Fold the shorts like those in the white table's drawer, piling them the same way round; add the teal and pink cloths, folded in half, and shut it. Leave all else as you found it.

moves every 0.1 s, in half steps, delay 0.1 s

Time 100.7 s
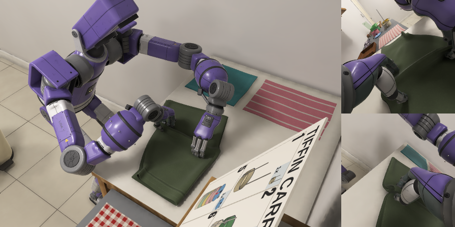C543 R484728469500600500554500584004t515541622i522560625m504560624r487559623e414711418 L520728446500600499554501584071t515496624i521411625m504410625r487410622e514687534

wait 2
Lt500497500i500502500m500502501r500502500
Lt500491500i500505500m500503500r500507500
Lt501480499i500511500m500506500
Lt502470497i500517499m500509499r500505500
Li500515499m500509499r500505500
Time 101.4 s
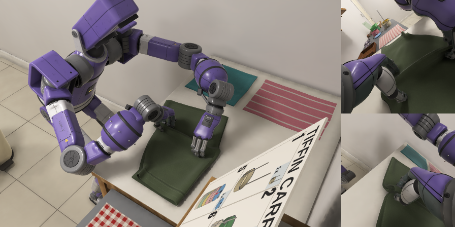C543 R484728469500600500554500584004t515541622i522560625m504560624r487558623e414711418 L520728446500600499554501584067t515494625i521413625m504412625r487414622e514687534

Rm501493497 Lt501485498i500512499m500509500r500509500
Lt500496499i500509499m500507500r500510500
Lt500504501i500504500m500503501r500505500
Lt499513502i500495501m500496501r500496500
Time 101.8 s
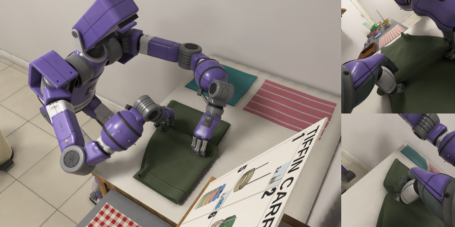C543 R484728469500600500554500584004t515541622i522560625m504560624r487558622e414711418 L520728446500600499554501584029t516470622i521427625m504425624r488424622e514687534

Lt499518502i500490501m500492501r500491500
Lt499518501i500490500m500491501
Lt500516500i500491500m500492501
Lt501513500i500493500
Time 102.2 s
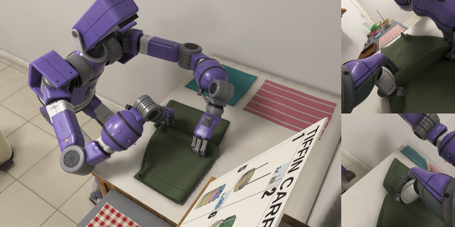C543 R484728469500600500554500584004t515541622i522560625m504560624r487558622e414711418 L520728446500600499554501584047t515482624i521421625m504420625r487418622e514687534

Lt501510500i500494500m499496501
Lt501501501i500500501m500501501r500502500
Lt501491500i500503500m500501500r500506500
Lt501480499i500509500m500504500
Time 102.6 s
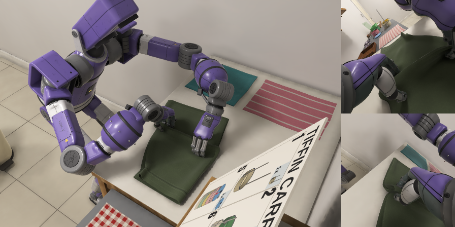C543 R484728469500600500554500584004t515541622i522560625m504560624r487558622e414711418 L520728446500600499554501584061t515493624i521416625m504417625r487417622e514687534

Lt502470495i500515498m500507499
Lt503468493i500518498m500509499
Lt502479494m500508499r500504500
Lt500492498m500505500r500506500
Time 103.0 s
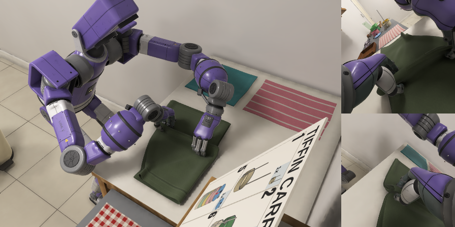C543 R484728469500600500554500584004t515541622i522560625m504560624r487558622e414711418 L520728446500600499554501584032t516471622i521425625m504423624r488423622e514687534

Lt499504502i500504500m500501501r500504500
Lt499515505i500497501m500497502r500499500
Lt498521505i500493501m500495502r500496500
Lt499520504i500492501m500495502
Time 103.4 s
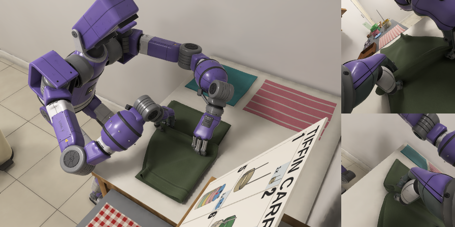C543 R484728469500600500554500584004t515541622i522560625m504560624r487558622e414711418 L520728446499600499554501584018t516464621i521432624m504429624r488427622e514687534

Lt499516502i500492501m500495501
Lt500513501i500494501m499495501
Lt500511501i500495501
Lt500502501i500500501m500500501r500502500
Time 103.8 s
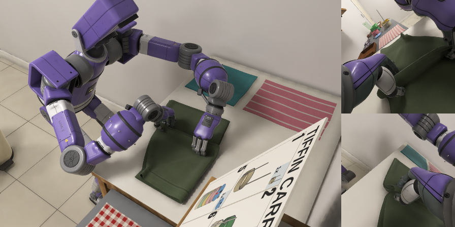C543 R484728469500600500554500584004t515541622i522560625m504560624r487558622e414711418 L520728446500600499554501584039t515480624i521426625m504426625r488424622e514687534

Lt501491499i500503500m500501500r500506500
Lt501481497i500508499m500504500
Lt502472493i500513497m500506498
Lt502474492i500515496m500508498r500502500
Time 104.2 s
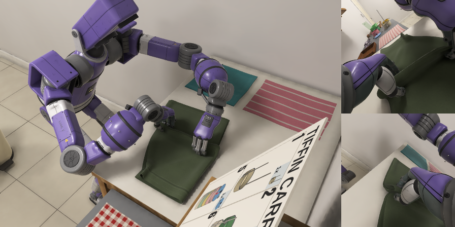C543 R484728469500600500554500584004t515541622i522560625m504560624r487558622e414711418 L520728446500600499554501584036t515477624i521427625m504426625r488429622e514687534

Lt502484495i500512497m500506499r500503500
Lt501495499i500507499r500504500
Lt500499501m500502501r500504500
Lt500497500i500507499m500503501r500503500
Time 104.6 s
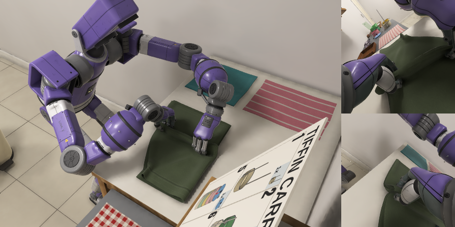C543 R484728469500600500554500584004t515541622i522560625m504560624r487558622e414711418 L520728446500600499554501584008t517457619i521435623m504434623r488433622e514687534

Lr500503500
Lt501493498i500509499m500504500r500503500
Lt501489496i499511497m500505499r500503500
Lt501487494i499513496m500506498
Lt501484493i499515495m500507498r500503500
hold
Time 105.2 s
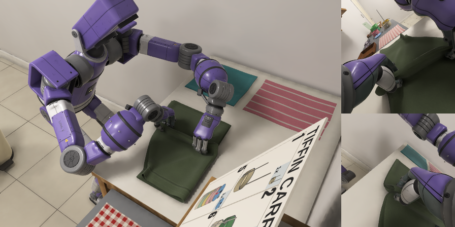C543 R484728469500600500554500584004t515541622i522560625m504560624r487558622e414711418 L520728446499600499554501584004t516457620i520437624m504438624r488438622e514687534

Lt502483492i500515495
Li500516495m501506498r500502500
Lm501507498
Lt502483492
Lt502482492r500502499
Li499517495m500507498
Li499517494
Lt502481491r500502500
Li500517494m500508497
hold
hold
Lr500502499
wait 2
Lt502480491
hold
Li499518493
Lr500502500
Lm501508497
Lt502480490
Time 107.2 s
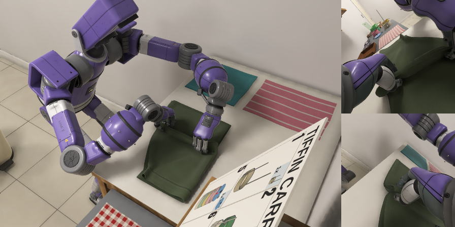C543 R484728469500600500554500584004t515541622i522560625m504560624r487558622e414711418 L520728446499600499554501584003t517456621i520438625m504439624r487442622e514687534

L504512502
R500502500 L504508502
R500498500 L504502502
R500492500 L503494500e501488502
R500486500 L503486500
R500480500 L501478502
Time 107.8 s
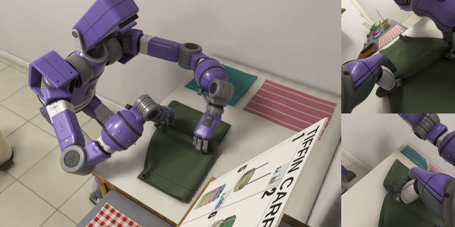C543 R484727469500600500554500584004t515541622i522560625m504560624r487558622e415711418 L520727446500600500554500584003t517457621i519438625m504440625r487442622e514686534

R500478500 L500474500
R500476500m500493497 L500470500
R500472500e507480495 L500466500
R500464500 L500462500
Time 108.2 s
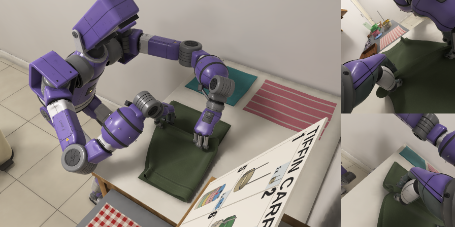C543 R484723469500600500554500584004t515541623i522560625m504560624r487557622e416709417 L520723446500600500554500584003t517457621i519438625m504440625r487443622e514683534

R500460500t503525488 L500458500
R500454500 L500454500
R500450500 L498450501
R500446503 L498446501
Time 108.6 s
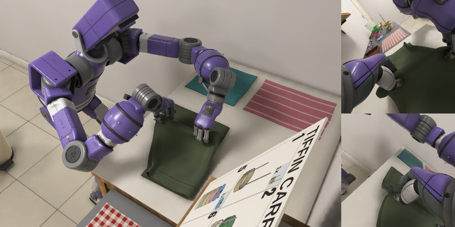C543 R484714469500600500554500584004t515541623i522560625m504560624r487557622e418704417 L520714446500600500554500584003t517457621i519438625m504440624r487443622e513679533

R501442502 L500442500
R500436500 L500440500e492462491
R500448500 L500450500
R500472500 L500472500
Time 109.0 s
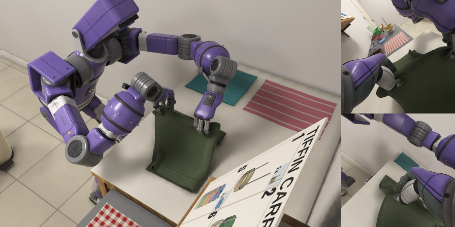C543 R484702469500600500554500584004t515541623i522560625m504560624r487557622e422697417 L520702446500600500554500584003t517457621i519438625m504440624r487443622e512673532

R500494500
L502498499
L500498500
hold
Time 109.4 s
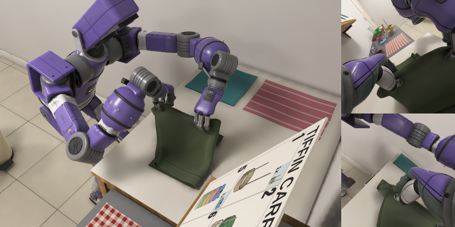C543 R484699469500600500554500584004t515541623i522560625m504560624r487557622e423694417 L520699446500600500554500584003t517457621i519438625m504440624r487443622e512670531

hold
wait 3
R500496500 L500496500
R498488501e502494503 L500488500e498504497
R498476501e502486506 L498474501499500498500e494500492
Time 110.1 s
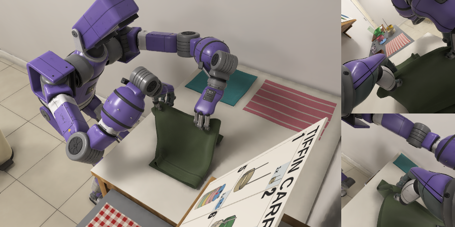C543 R484699469500600500554500584004t515541623i522560625m504560624r487557622e423694417 L520698446500600500554500584003t517457621i519438625m504440624r487443622e512670531

R498464501e501474509 L498464501e490490490
R501454502499500498500e502464510 L498452501e485478486
R500446500e505458511 L500446500e483468483
R500446500e504456509 L500446500e484464484
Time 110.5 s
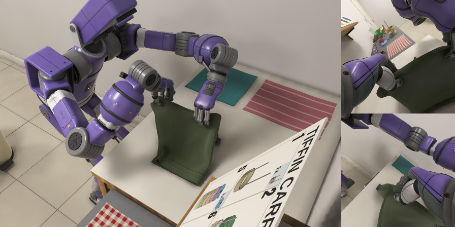C543 R483693470500600500554500584004t515541623i522560625m504560624r487557622e424689419 L520693446500600499554500584003t517457621i519438625m504440624r487443622e510668529

R500456500e500460507 L500456500e486466488
R500460500e497462507 L500460500e488466489
R500454500e500458507 L502454499e486460490
R500454500e500460507 L500454500e487460492
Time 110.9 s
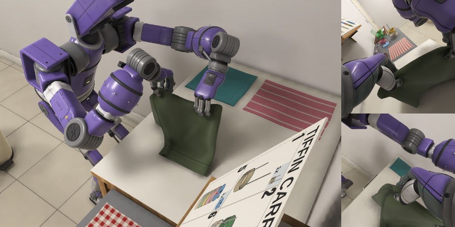C543 R484682470501600499554500584004t515541623i522560625m504560624r487557622e424681420 L520681447500600500554500584003t517457621i519438625m504440624r487443622e507661526

R500456500e500460507 L500456500e487460492
R500460500e497462507 L500460500e488462494
R500456500e497458507 L499454498e487458492
R498454501e497456507 L499452498e487456492
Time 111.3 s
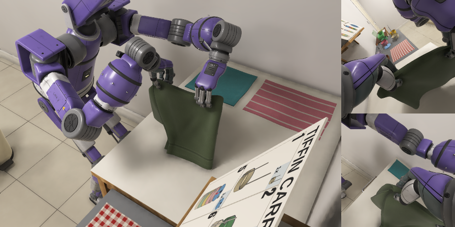C543 R484672469501600499554500584004t515541623i522560625m504560624r487557622e424672422 L520672447500600500554500584003t517457621i519438625m504440624r487443622e504653524

R498456501e497458507 L500454500e488456494
R500460500e497460507 L500460500e488458494
R500460500e497460507 L500458500e485458493
R500462500e497462507 L500460500e485458493
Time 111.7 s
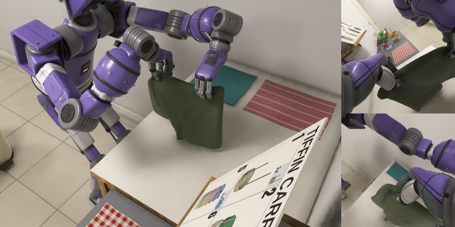C543 R484663470501600499554500584004t515541623i522560625m504560624r487557622e424663423 L520663447500600500554500584003t517457621i519438625m504440624r487443622e501643522

R500462500e499464508 L500462500e485458493
R500464500e497466509 L500466500e484460491
R500470500e492468510 L500472500e483462493
R500484500e491478508 L502484499e484472491
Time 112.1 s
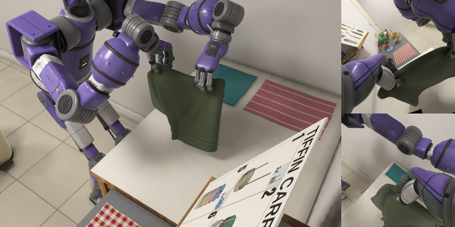C543 R484656470500600499554500584004t515541623i522560625m504560624r487557622e424656425 L520656447500600500554500584003t517457621i519438625m504440624r487443622e498635521

R502498499501500502500 L502500499
hold
hold
hold
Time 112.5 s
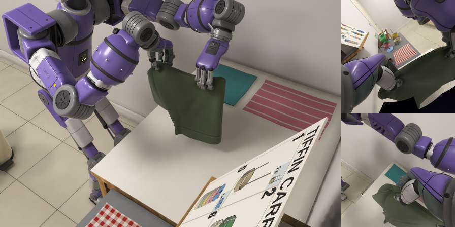C543 R484654469499600500554500584004t515541623i522560625m504560624r487557622e423653426 L520654446500600500554500584003t517457621i519438625m504440624r487443622e496632520

hold
hold
hold
hold
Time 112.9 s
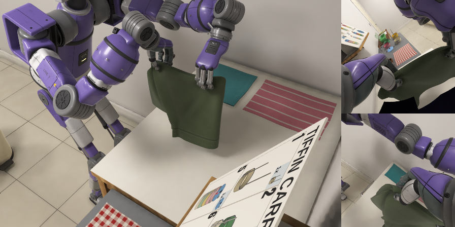C543 R484654469500600500554500584004t515541623i522560625m504560624r487557622e423653426 L520654446500600500554500584003t517457621i519438625m504440624r487443622e496632520

hold
hold
hold
hold
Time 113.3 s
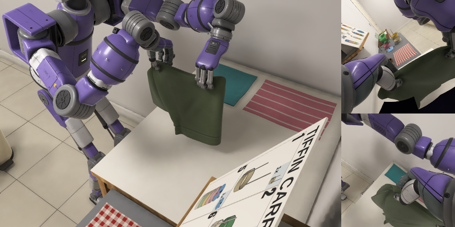C543 R484654469500600500554500584004t515541623i522560625m504560624r487557622e423653426 L520654446500600500554500584003t517457621i519438625m504440624r487443622e496632520

hold
hold
hold
hold
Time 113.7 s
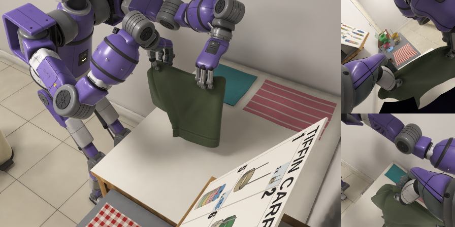C543 R484654469500600500554500584004t515541623i522560625m504560624r487557622e423653426 L520654446500600500554500584003t517457621i519438625m504440624r487443622e496632520

hold
hold
hold
hold
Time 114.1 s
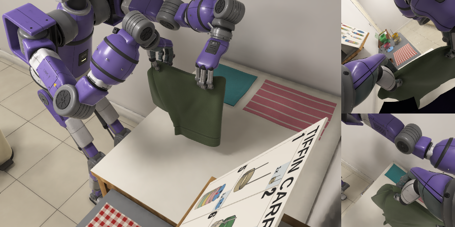C543 R484654469500600500554500584004t515541623i522560625m504560624r487557622e423653426 L520654446500600500554500584003t517457621i519438625m504440624r487443622e496632520

hold
hold
hold
hold
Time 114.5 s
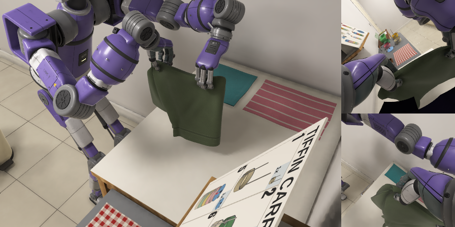C543 R484654469500600500554500584004t515541623i522560625m504560624r487557622e423653426 L520654446500600500554500584003t517457621i519438625m504440624r487443622e496632520

hold
hold
hold
hold
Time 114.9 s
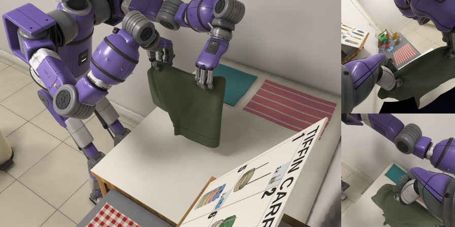C543 R484654469500600500554500584004t515541623i522560625m504560624r487557622e423653426 L520654446500600500554500584003t517457621i519438625m504440624r487443622e496632520

hold
hold
hold
hold
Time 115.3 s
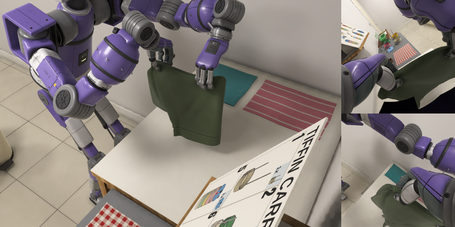C543 R484654469500600500554500584004t515541623i522560625m504560624r487557622e423653426 L520654446500600500554500584003t517457621i519438625m504440624r487443622e496632520

hold
hold
hold
hold
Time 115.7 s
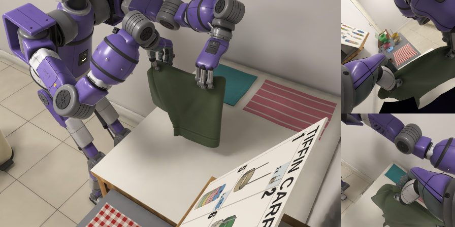C543 R484654469500600500554500584004t515541623i522560625m504560624r487557622e423653426 L520654446500600500554500584003t517457621i519438625m504440624r487443622e496632520

hold
hold
hold
hold
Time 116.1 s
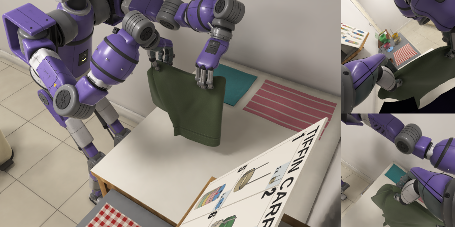C543 R484654469500600500554500584004t515541623i522560625m504560624r487557622e423653426 L520654446500600500554500584003t517457621i519438625m504440624r487443622e496632520

hold
R497500495498490501500 L503500505498490501500
R494502487496482501500e497486495 L508502509497482502500
R496504483494478502500e494476492 L512504514494478502500
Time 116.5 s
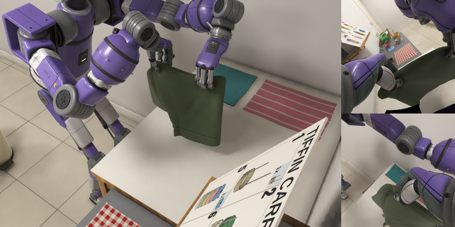C543 R483654469500600499552501585004t515541623i522560625m504560624r487557622e423653426 L520654446500600499552500585003t517457621i519438625m504440624r487443622e497633521

R496504481494478502500e497476492 L509502513492478503500
R496504481494476502500e498478494 L509504513492478503500
R496502481494476502500e498474494 L508502511495478503500
R498500480494478502500e494466492 L508500511495476503500
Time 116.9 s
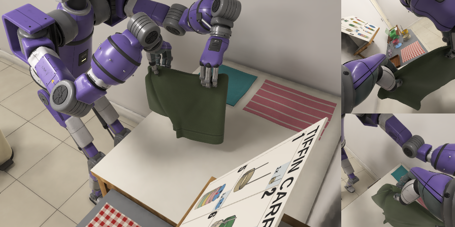C543 R483655464499600494535506593004t516541623i522560625m504560624r487557622e422649424 L523655449499600494536506593003t517457621i519438625m504440624r487443622e501642527

R498504480494478502500e495470493 L508504511494478502500
R498504480494478502500e502476499 L508504511492478503500
R500502478492478503500e503478500 L507504510492478503500
R501502480492478503500e503474500 L507502510494478502500t502479490
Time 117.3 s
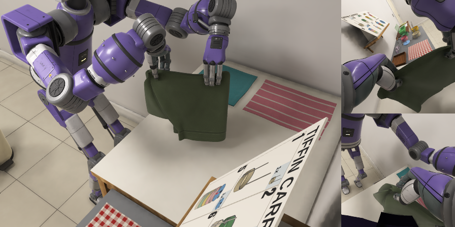C543 R482655460499600490520510597004t516541623i522560625m504560624r487557622e421643423 L524655451498599490520511597003t517457621i519438625m504440624r487443622e504648533

R501504480494478502500e502470499 L507504510494478502500
R501502480493478500500e496468498 L504502509493478500500
R501504477490476500500e497468500 L505504511493476500500m500508497
R503504476489476498500e501468502 L504502512490476500500
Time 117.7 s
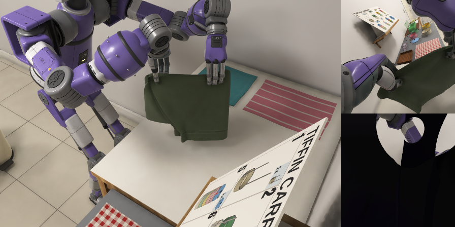C543 R482656456500599486506514599004t516541623i522560625m504559624r487557622e422637423 L525656453499599485506515599002t517457621i519438625m504440625r487443622e505654538

R503504476490476500500t502525488e502472503 L504504512490476500500i501518494
R506504474489476498500e503470505 L502506510491476497500r500502499
R508504473491476497500e503470505 L502504510491476497500
R508504473491476497500i498482494m500493498e503470505 L501504512489476498500t502478489i499519493m501509496
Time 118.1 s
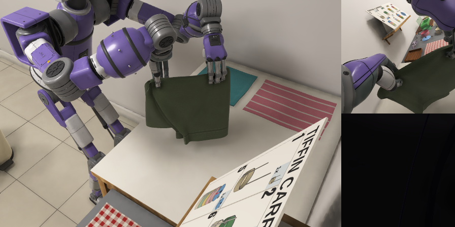C543 R484657450505597478487522597004t517541623i522560625m504559624r487557622e422631423 L526657455504598478487522597002t517457622i521439625m504440625r487443622e505660544

R508506473490476500500e506472508 L501506512490476500500
R509504474489476498500e506472508 L500504510492476499500
R511502473489476498500t502526487i499481492m501493497r500497500e507476510 L500502507492476499500
R511508473489476498500t502527487m501493497e508486509 L499510508492476499500
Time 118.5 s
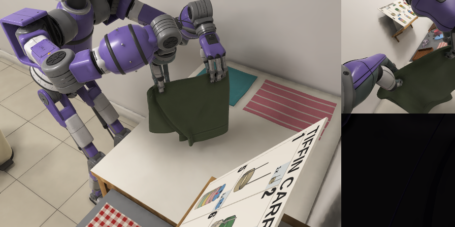C543 R486658444510596473471529591004t517540623i521560626m504558624r487557622e423625425 L527658457510596473471529591002t517457622i521439626m504440625r487444622e504665548

R513502476491476497500e507480510 L497502507491476497500
R512506479491476497500e506486508 L496506505492476496500
R513500476491476494500m500493497e505488507 L495502503491476494500
R514506475491476494500 L495506503493476493500
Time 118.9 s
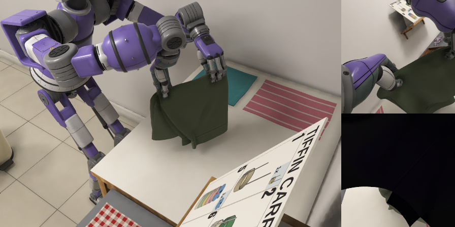C543 R489659439517593469457536583004t517540623i520559625m505558624r487555623e425621427 L527659458517594469457535583002t517457622i520439626m504440625r487444622e503670550

R514504475493476493500 L495502503493476493500
R516506477493476493500 L495504503493476493500
R516504477493476493500 L495504503493476493500
R517504476491476494500 L495504503494476495500
